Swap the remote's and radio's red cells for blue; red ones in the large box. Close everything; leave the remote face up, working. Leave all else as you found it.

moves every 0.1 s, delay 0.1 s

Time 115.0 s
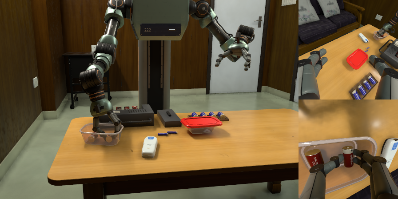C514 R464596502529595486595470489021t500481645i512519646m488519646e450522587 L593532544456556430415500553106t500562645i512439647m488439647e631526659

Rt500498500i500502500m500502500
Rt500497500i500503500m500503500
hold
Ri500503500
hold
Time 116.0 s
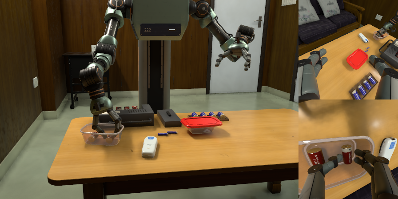C514 R465592502529595486595470489029t500477645i512523646m488522647e449524589 L593532544456556430415500553106t500562645i512439647m488439647e631526659

R502464517501498501500
R505470533502496501500t500498500
R508479547502494501500t500499500
R509485554502493501500
R509492559503492502500
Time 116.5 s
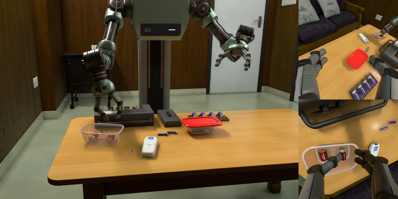C514 R467577515528595489596471494031t500476645i512523647m488523647e446534603 L593532544456556430416500553106t500562645i512439647m488439647e631526659

R509496559504492502500
R510499559504493501500
R510501559503493501500
R510504560503492501500
R510506559504492501500
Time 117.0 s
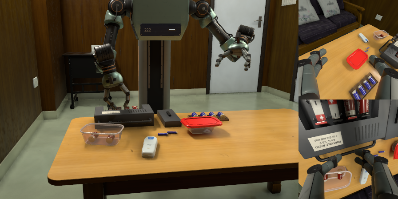C514 R472576545526597496597475505031t500476645i512523647m488523647e444543625 L593532544456556430416500553106t500562645i512439647m488439647e631526659

R510510558504492501500
R509512554503493501500
R506508535
R502503514
R500500500501500500500
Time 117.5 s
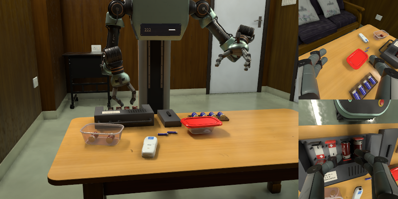C514 R476580569524597502596476514031t500476645i512523647m488523647e447546642 L593532544456556430415500553106t500562645i512439647m488439647e631526659

R499500499
hold
R499501501i500499500m500499500
R499511500t500501500
R499521500
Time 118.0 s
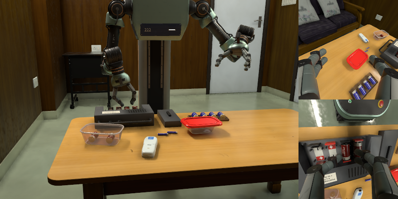C514 R476581569524597503596476514030t500476645i512523647m488523647e447546642 L593532544456556430415500553106t500562645i512439647m488439647e631526659

R499521500
R500515501
R500507501
hold
hold
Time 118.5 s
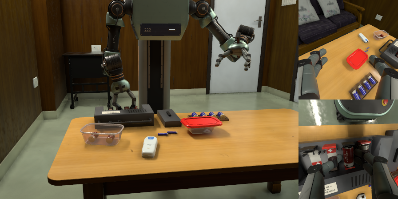C514 R476588569524597503596476514028t500477645i512522647m488522646e448546644 L593532544456556430415500553106t500562645i512439647m488439647e631526659

Rt500503501i500495500m500496501
Rt500504500m500496500
Rt500504500i500494500m500501500
Rt500501500i500498500m500499500
Rt500506498i500494498m500494499
Rt500512496i500490496m500489497
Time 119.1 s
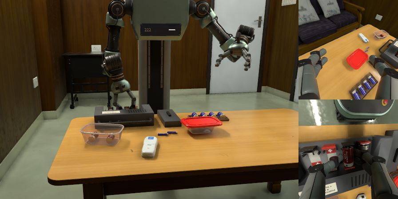C514 R476588569524597503596476514023t500480646i512519647m488520647e448546644 L593532544456556430415500553106t500562645i512439647m488439647e631526659

Rt500516493i500486494m500486495
Ri500487495
Rt500516494m500487496
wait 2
R499495500
R499490500
R499482500
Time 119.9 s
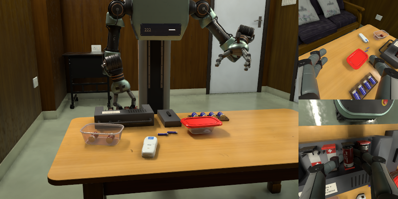C514 R476588569524597503596476514020t500481645i512518647m488518646e448546643 L593532544456556430415500553106t500562645i512439647m488439647e631526659

R499476498499500500500t500513495i500489496m500490497
R495474488496501501500t500511496i500491497m500492497
R491474475492503502500
R488475463489505502500
R486479457488506503500
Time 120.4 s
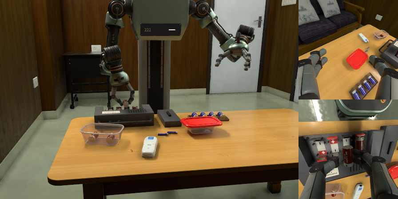C514 R473576562522597495597479513021t500481645i512518647m488519646e444545636 L593532544456556430415500553106t500562645i512439647m488439647e631526659

R485485454491507504500
R485491452494508504500
R485495451496508504500t500512496i500490497m500491497
R484498451497507505500t500513495i500489496m500489497
R485500451497507505500t500515494i500488496m500488496
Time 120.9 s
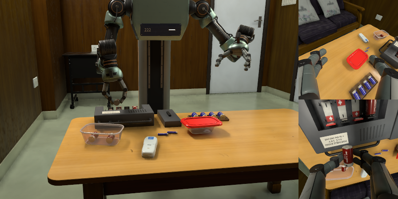C514 R466571537514597481599486503021t500481645i512518647m488518646e444541619 L593532544456556430415500553106t500562645i512439647m488439647e631526659

R485503452498507505500t500516494i500487496
R485508453501507505500
R486514455504507504500m500488496
R488517459506506504500
R490518465506505504500
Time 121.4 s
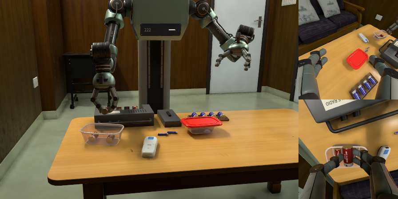C514 R458576512504599483599494490020t500481645i512518647m488518646e450531598 L593532544456556430415500553106t500562645i512439647m488439647e631526659

R492516473505504503500
R496509485
hold
Rt500515494
Rt500511496i500491497m500492498
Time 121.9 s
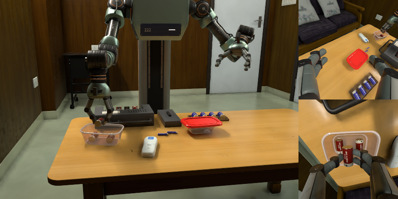C514 R455581503500599489599498486020t500481645i512518647m488518646e452524589 L593532544456556430415500553106t500562645i512439647m488439647e631526659

R499500501
hold
R500501501m500491497
R501503501
R501504501
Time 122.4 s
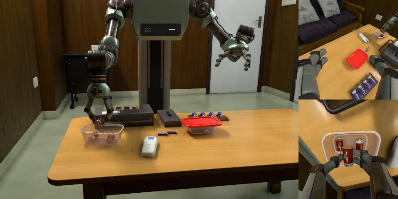C514 R455581503500599489599498486021t500481645i512518647m488519647e452524589 L593532544456556430415500553106t500562645i512439647m488439647e631526659

R501504500
R501504500
R501504501
R500505501
R499505501500501500500
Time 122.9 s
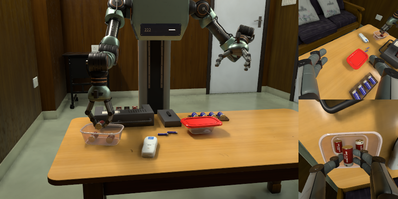C514 R455584503500599489599498486021t500481645i512518647m488519647e453524589 L593532544456556430415500553106t500562645i512439647m488439647e631526659

R499505500
R500504501
R500504501
R500504501
R500505501
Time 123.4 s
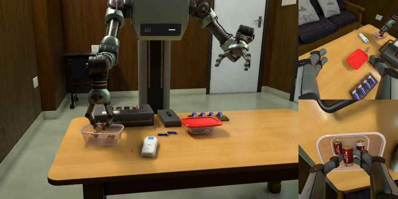C514 R455587503500599489599499485021t500481645i512518647m488519647e453524589 L593532544456556430415500553106t500562645i512439647m488439647e631526659

R500505501
R500505501
R500504500
R500504500
R500504501
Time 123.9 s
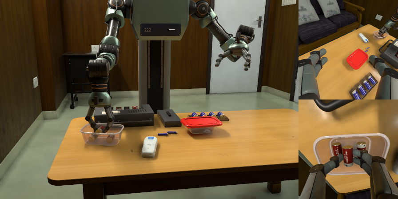C514 R455590503500599489599499485021t500481645i512518647m488519647e454524588 L593532544456556430415500553106t500562645i512439647m488439647e631526659

R500504501
R500505501
R499505500
R499504500
R500504500
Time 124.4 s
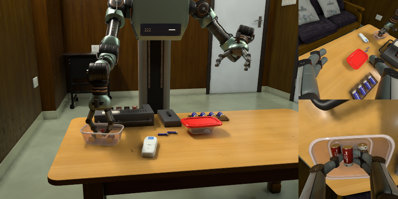C514 R455593503500599489599499485021t500481645i512518647m488519647e454523588 L593532544456556430415500553106t500562645i512439647m488439647e631526659

R500505501
R500505501
R499504501
R500503501
hold
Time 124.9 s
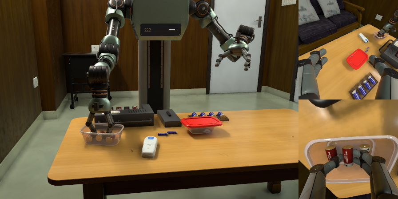C514 R455596503500599489599498485021t500481645i512518647m488519647e454523587 L593532544456556430415500553106t500562645i512439647m488439647e631526659

R500499501t500512496i500490497
Rt500511496i500491497
hold
hold
hold
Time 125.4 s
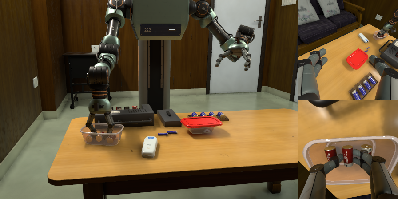C514 R455596503500599489599498485021t500481645i512518647m488518647e454523587 L593532544456556430415500553106t500562645i512439647m488439647e631526659

hold
Rt500509497i500493498m500493498
Rt500503499i500497499m500497499
Rt500499500i500501500m500501500
Rt500498500i500502500m500502500
Rt500497500i500503500m500503500
Rt500497500i500503500m500503500
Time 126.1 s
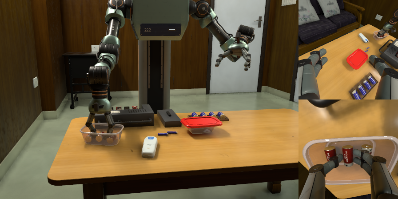C514 R455596503500599489599498485025t500479645i512520647m488521647e454523587 L593532544456556430415500553106t500562645i512439647m488439647e631526659

Rt500497500i500503500m500503500
Rt500497500
R500498501t500497500
R500493501
R500486501
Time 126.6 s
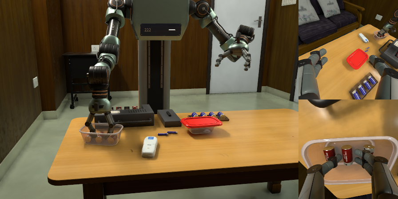C514 R455595503500599489599499485031t500475645i512523647m488523647e454523588 L593532544456556430415500553106t500562645i512439647m488439647e631526659

R499475500t500501500i500501500
R500466502t500501500
R504465511498498499500
R509470522496497498500
R512474532494496497500
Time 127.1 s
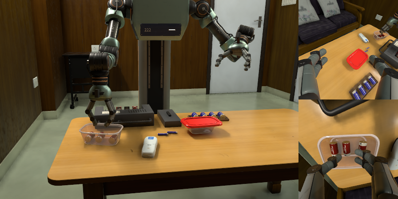C514 R457581507501599486599497487031t500475645i512524647m488523647e452529594 L593532544456556430416500553106t500562645i512439647m488439647e631526659

R515475539493495497500
R518479545494494496500
R521484549497493495500
R521491550501492495500
R522496551503492495500
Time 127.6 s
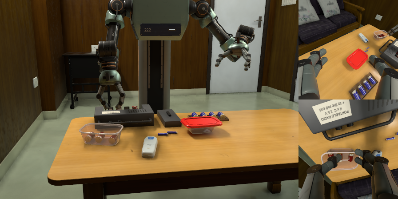C514 R467571529510597479599490498031t500475645i512524647m488523647e450541615 L593532544456556430415500553106t500562645i512439647m488439647e631526659

R522499553503492494500
R522501553503492494500
R522505553504492494500
R523510551507493495500
R522515548511493497500
